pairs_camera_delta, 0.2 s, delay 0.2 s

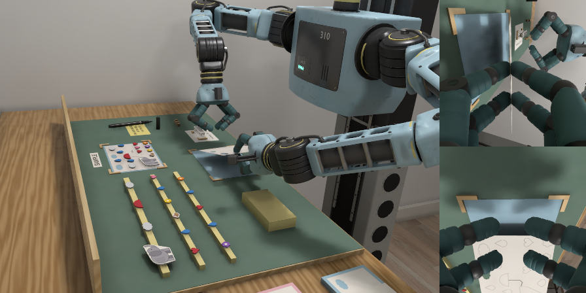R -14 -35 1126, 5 99 14, 92 -10 37, 20, tips 19 -18 109, 19 18 109, -19 18 109, -19 -18 109. L 58 11 958, -37 -7 93, -7 -99 -10, 0, tips 19 4 130, 19 -9 130, -19 -8 130, -19 5 130. Base. Camera 451, 5 -93 -37

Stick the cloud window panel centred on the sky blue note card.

R: position x=+0 y=+0 z=+0 rotation rx=-0.1 ry=+0.0 rz=+0.0 grip=+1 thumb thumb_x=+0 thumb_y=+1 thumb_z=+0 index index_x=+0 index_y=+0 index_z=+0 middle middle_x=+0 middle_y=+0 middle_z=+0 ring ring_x=+0 ring_y=+0 ring_z=+0 | L: position x=-17 y=-3 z=+41 rotation rx=-0.2 ry=-0.4 rz=+0.0 thumb thumb_x=+0 thumb_y=-5 thumb_z=-3 index index_x=+0 index_y=+6 index_z=-3 middle middle_x=+0 middle_y=+6 middle_z=-3 ring ring_x=+0 ring_y=-6 ring_z=-3 | base forward=+0 left=+0 turn_left=+0.0
